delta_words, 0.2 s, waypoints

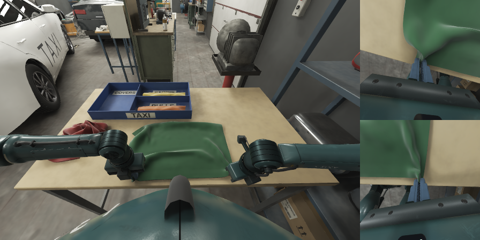R 209 493 196, 0 99 14, 96 -4 27, 4. L -174 493 199, -1 100 2, 99 1 11, 6. Base. Head 0 45. Camera 527, 0 71 71, 100 0 0

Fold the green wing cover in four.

R down 1 tipaway 0 close 1 L right 0 tipaway 0 close 3 B500500500
